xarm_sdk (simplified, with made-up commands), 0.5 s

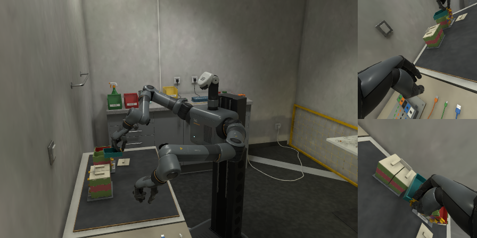R 569 -227 1039, -10 -6 -99, 93 -35 -7, 3, tips 16 36 123, 24 55 124, 6 56 124, -14 43 56. L 703 303 1029, 3 -11 -99, -50 86 -11, 18, tips 17 -29 123, 25 -64 125, 6 -64 125, -13 -40 67. Base. Camera 1179 1187 1681, -57 -77 -29, -80 59 -1
right.set_servo_cartesian([568.5, -226.7, 1038.7, -176.0, 5.0, 69.7])
right.set_gripper_position(28)
right.move_thumb(16.5, 35.6, 123.2)
right.move_index(24.2, 54.5, 124.2)
right.move_middle(5.6, 56.0, 123.9)
right.move_ring(-13.6, 43.0, 56.3)
left.set_servo_cartesian([703.3, 303.2, 1029.5, -173.8, -2.0, -149.7])
left.set_gripper_position(163)
left.move_thumb(17.3, -29.3, 123.3)
left.move_index(25.1, -64.1, 124.9)
left.move_middle(5.6, -64.3, 124.8)
left.move_ring(-13.1, -40.5, 66.5)
base.move(0.0, 0.0, 0.0)

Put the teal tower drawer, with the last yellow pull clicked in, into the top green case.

right.set_servo_cartesian([568.4, -342.6, 1019.5, -177.3, 6.5, 61.6])
right.set_gripper_position(0)
right.move_thumb(23.2, 68.6, 107.1)
right.move_index(23.2, 39.4, 117.2)
right.move_middle(5.6, 42.6, 116.6)
right.move_ring(-13.5, 43.1, 56.2)
left.set_servo_cartesian([703.4, 303.2, 1029.5, -173.8, -1.9, -149.7])
left.set_gripper_position(165)
left.move_thumb(17.2, -29.4, 123.3)
left.move_index(25.2, -64.1, 124.9)
left.move_middle(5.6, -64.5, 124.4)
left.move_ring(-13.3, -40.5, 66.7)
